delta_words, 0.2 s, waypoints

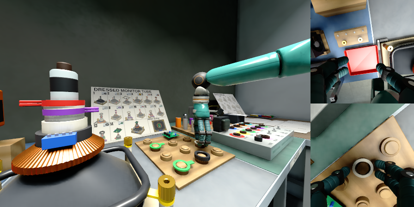R 182 161 418, -1 100 0, -9 0 -100, 47, tips 0 -33 146, 12 31 147, -12 32 147. L -361 -31 120, 0 100 0, 96 0 28, 53, tips 0 36 145, 12 -34 146, -12 -35 147. Base. Head -7 2. Camera 197, 0 4 100, 100 0 0

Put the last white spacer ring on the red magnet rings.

R down 5 tipaway 0 close 1t500499500i500500500m500501500 L right 0 open 1t500500500i500501500m500501500 B500500500 E500500
